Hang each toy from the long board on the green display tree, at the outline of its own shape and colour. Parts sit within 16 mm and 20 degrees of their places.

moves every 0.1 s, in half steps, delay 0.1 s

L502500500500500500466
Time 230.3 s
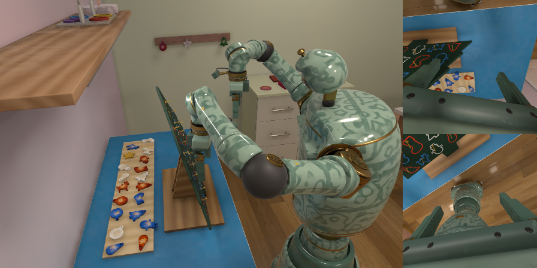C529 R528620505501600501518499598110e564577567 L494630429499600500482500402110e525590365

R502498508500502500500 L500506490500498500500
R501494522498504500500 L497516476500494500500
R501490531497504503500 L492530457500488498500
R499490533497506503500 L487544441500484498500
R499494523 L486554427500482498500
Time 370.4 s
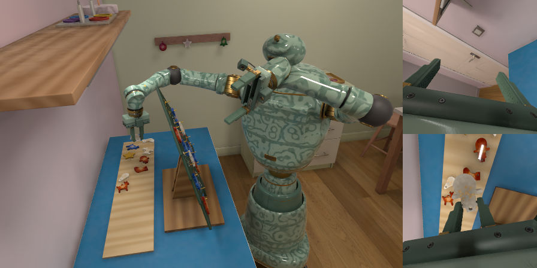C529 R419662534492600498584508553029e459609598 L512574419428515433489594533110e616590434

R567412497495528507500e512480526
R570412503495530507500
R573416506493532506500
R578420509489532507500
R580424511489532507500
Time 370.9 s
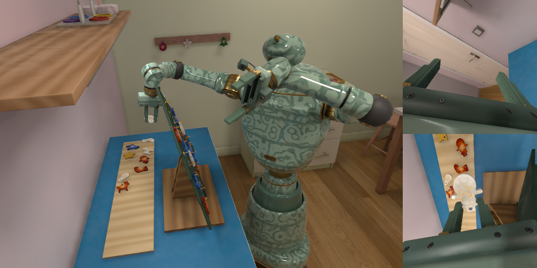C529 R438639535484599496595517527029e462604605 L512573419428515433489594533110e616590434

R582432508487534507500
R583440504487534507500
R582448498485534505500
R578458491483534506500
R571472480483534506500
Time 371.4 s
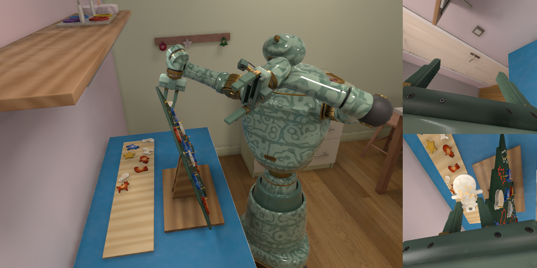C529 R459624536473596489596526493029e464601608 L512573419428515432489594533110e616590434

R569484470483534506500
R565496459483532506500
R562506449481532508500
R557516442480532511500
R554526439480530511500e496468419
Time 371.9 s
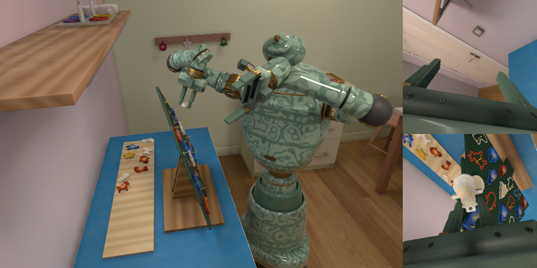C529 R477622527461591484586530459029e463593598 L512573419428515432489594533110e616590434

R549538436480530511500
R547548434478528513500
R543558435479528515500
R540564438479526517500
R536570443477526517500e528492379
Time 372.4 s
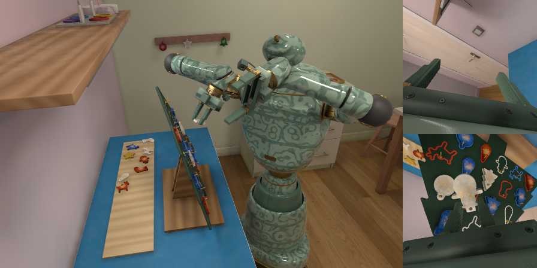C529 R488634510444581480567530432029e463587571 L512573419428515432489594533110e616590434

R533574448478524519500e545486379
R528576453478522519500e562482382
R525578456478522521500e572486382
R520576461478522521500e583502383
R517574466478520521500e588520390
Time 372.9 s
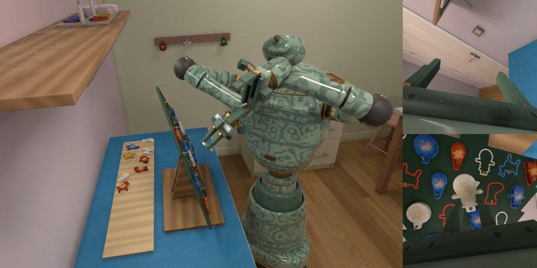C529 R495654497426564480544524414029e477583539 L512573419428515432489594533110e616590434

R512568471476520522500e587524405
R508562474476518522500e588532417
R503554479477518524500e586538428
R500548482476518522500e575548440
R497540486476516520500
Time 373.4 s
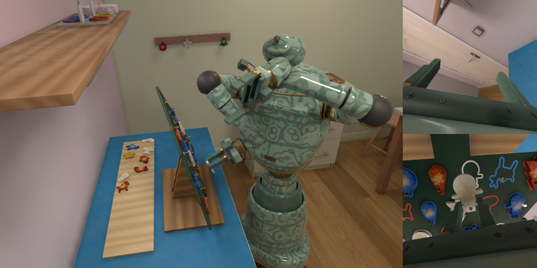C529 R497671489410541483523511403029e501591513 L512573419428515432489594533110e616590434

R494532491478514519500
R495516495486508511500
R498504498
hold
R500498502500500500500
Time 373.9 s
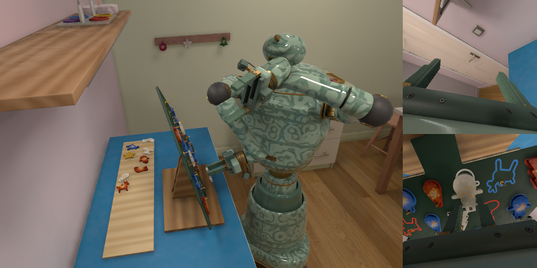C529 R496677487405529486515500401029e510600506 L512574419428515433489594533110e616589434

R498500500
R486504501
R473508500
R471508500
R475506499
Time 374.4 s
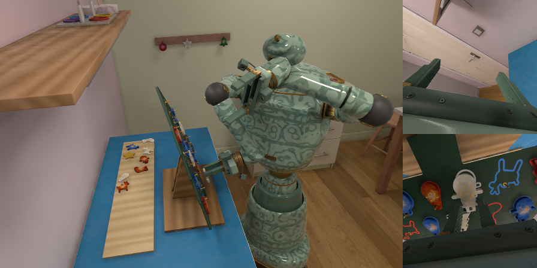C529 R492678487405529486514500401029e508601507 L512574419428515433489594533110e617589434

R477506499
R477506499
R483504498
R489502498
hold
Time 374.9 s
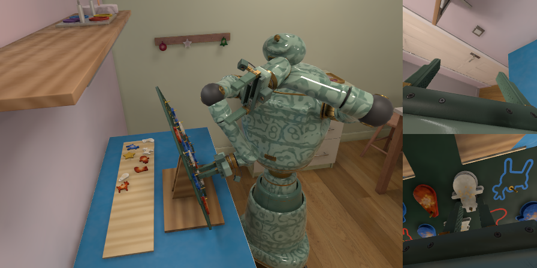C529 R486680486405529486514500401029e504602508 L512574419428515433489594533110e617589434

hold
hold
R500500502500502500510
R500500502500502500507
hold
hold
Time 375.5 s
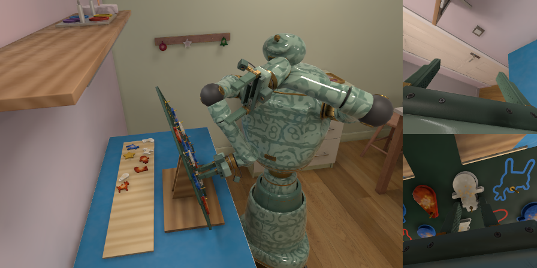C529 R486680487405529487514500401036e504602508 L512574419428515433489594533110e617589434

R511496502
R527490502
R543476509503500493500
R554458521507502484500
R544440533509506475506
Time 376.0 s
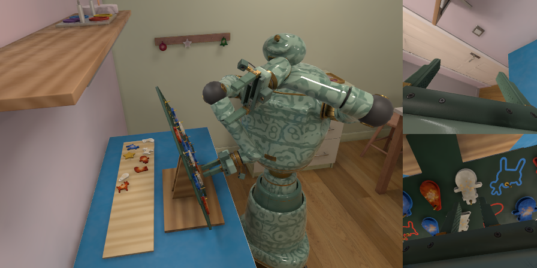C529 R493677488406533488514501401036e506600508 L512574419428515433489594533110e617589434

R520428543510506471500
R496422548510506471500
R485418552508506474500
R482416557509506475500
R479414560507504476500
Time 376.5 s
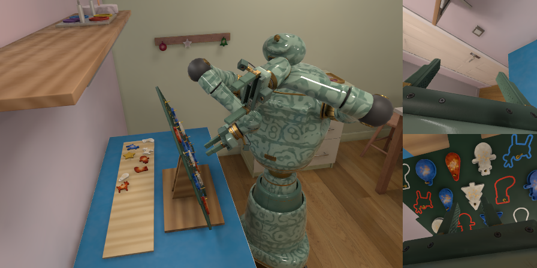C529 R495657500417556496510507401042e492581524 L512574419428515433489594533110e617589434

R473418563505504478500
R468422567505504478500
R464428569506502480500
R461432572506502480500
R455436574504502481500
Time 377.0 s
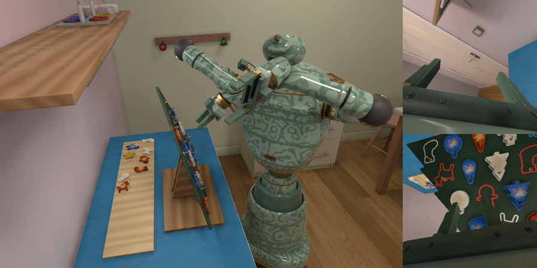C529 R487636517431572501510510401042e477569559 L512574419428515433489594533110e617589434

R449444577504502481500e468534644
R441454577506502482500e467560628
R434464570506500482500e474570612
R426476562506500482500e480574597
R416490554504500483500e484578577
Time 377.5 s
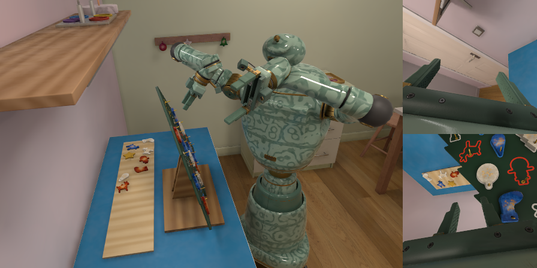C529 R472624536445583504512512401042e469580595 L512573419428515433489594533110e616590434

R408510539505498485500e485576552
R402530522507498486500e487562532
R403546507506498489500e487554515
R409556496504496489500e486548501
R416566490504496491500e486540493
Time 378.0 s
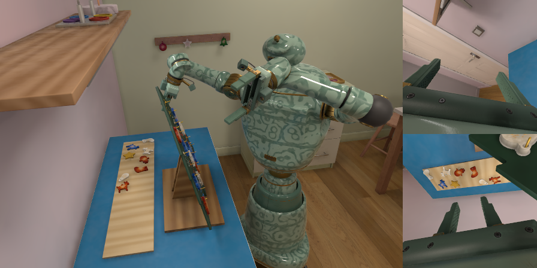C529 R448630542458591506516514402042e465598608 L512574419428515433489594533110e616590434

R421576487503496493500
R429582485501494496500
R438586487499494496500
R445592492497494497500
R452598496495492497500
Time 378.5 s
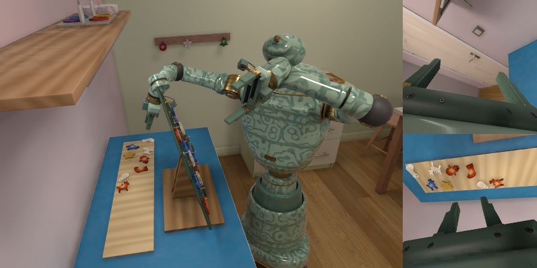C529 R429651537464593505522514403042e462607606 L512573419428515433489594533110e616590434

R462602502495492497500
R469606507495492497500
R476606511493490497500
R481606515491490498500
R487604517489490498500
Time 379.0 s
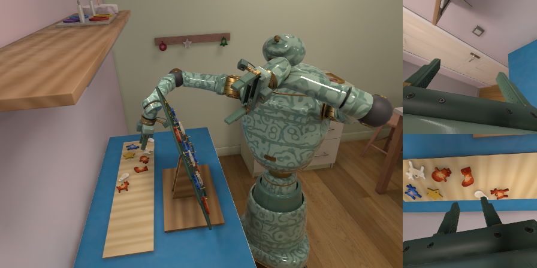C529 R420679538468595498530508405042e461615607 L512574419428515433489594533110e616590434

R493596516490488500500
R497580513490490500500e505512511
R500562510490492500500
R501538506494494499500
R501518506498496500500
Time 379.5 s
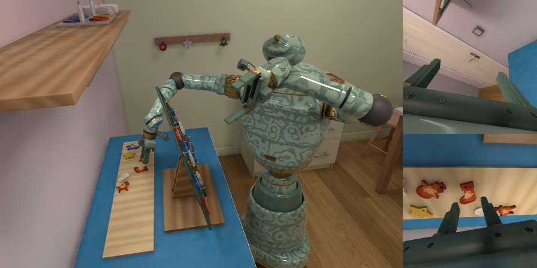C529 R419700541470594487538499408042e462620610 L512574419428515433489594533110e616589434

hold
hold
hold
R502524500
R502548498
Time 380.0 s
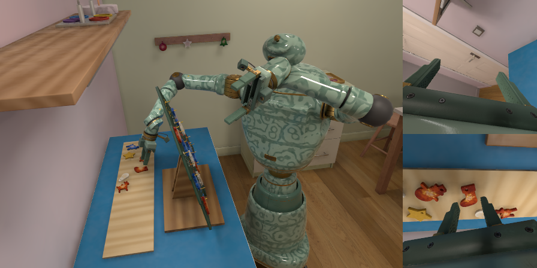C529 R419701541469594486539499408042e463621610 L512573419428515433489594533110e616590434

R500548498
R500534500
R502518500
R502506500500500500460
R500502500500500498460
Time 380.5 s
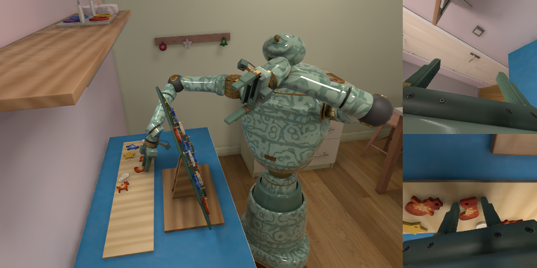C529 R419711540470594486539499408042e461623606 L512573419428515432489594533110e616590434

R500502502500500500468
R500502502500500500500
hold
hold
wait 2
R500486502
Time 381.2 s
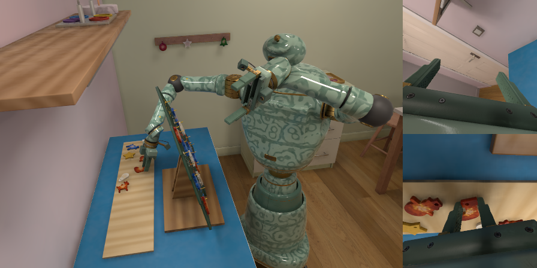C529 R419711540470594486539499408030e461623606 L512574419428515433489594533110e616590434

R500466502500498500500
R502436502506490501500
R506414501515480501500
R510404500519472502500
R514404497519470502500
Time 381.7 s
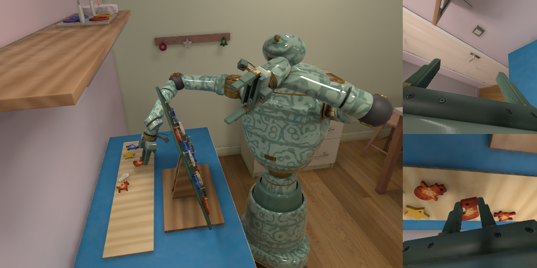C529 R419699541470595488546503411030e462621610 L512573419428515433489594533110e616590434

R516402498519470502500
R520398498519470502500
R524396499517470502500
R529394500515470503500
R535396500515470503500
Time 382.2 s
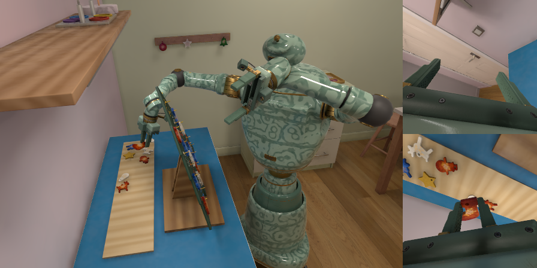C529 R424672540469595495569518430030e464617612 L512574419428515432489594533110e616590434

R539398502513470503500
R544402503513470501500
R550406505513470501500
R559408505511470504500
R565412508511468506500e506468499
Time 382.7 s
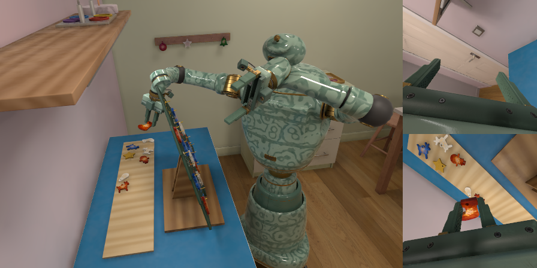C529 R433648541468595497583527452030e464612612 L512573419428515432489594533110e616590434

R572418509511466506500
R575424508511466506500
R577434505513464505500
R577444503513464505500
R575456498514466507500
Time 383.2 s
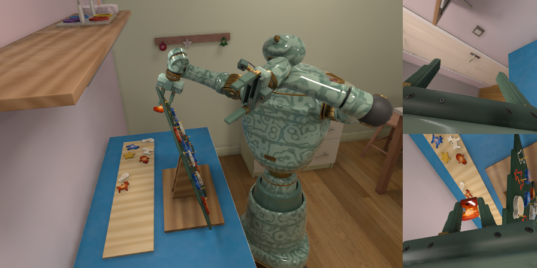C529 R453625544462592496592537486030e465603612 L512573419428515432489594533110e616590434

R572466494514466507500
R567476487514466507500
R560484483516466509500
R554496476517466511500
R548504469517468511500
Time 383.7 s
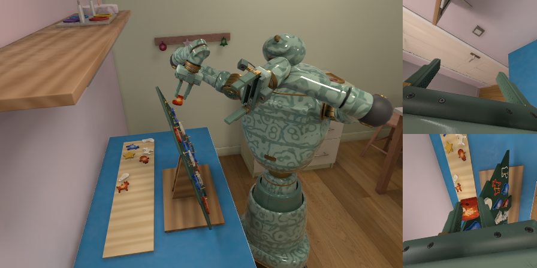C529 R471617541456590496588544520030e466592606 L512573419428515432489594533110e616590434

R543512462518468508500
R538518457519468510500
R535526453519470510500
R532530450519470510500
R527534447521470512500
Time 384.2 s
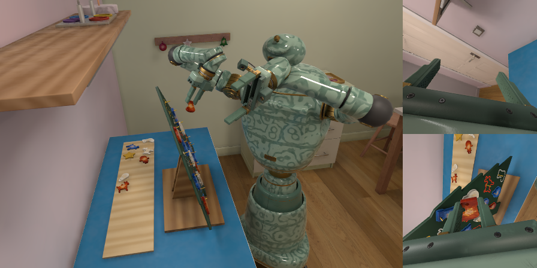C529 R482621531448586497572546552030e466582590 L512573419428515432489594533110e616590434

R524536443521470512500
R523540439521472512500
R521542438519472512500
R519544436519472512500
R518544434521472512500
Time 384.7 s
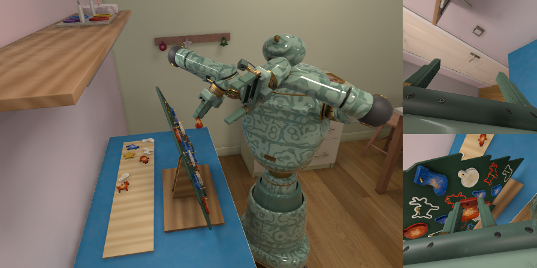C529 R489631516439580499550539577030e469578565 L512574419428515432489594533110e616590434

R518546433521472514500
R515546431521470514500
R514544433521472512500
R510544436521472512500
R507542439520472514500
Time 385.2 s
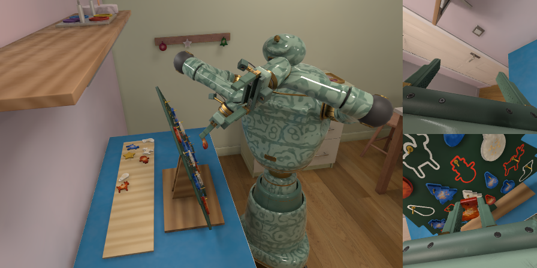C529 R493644498431572498524525594030e478579542 L512574419428515432489594533110e616590434

R503538442520472514500
R500536445521472514500
R495532452521472514500
R491528461521474514500
R489522470519478512500
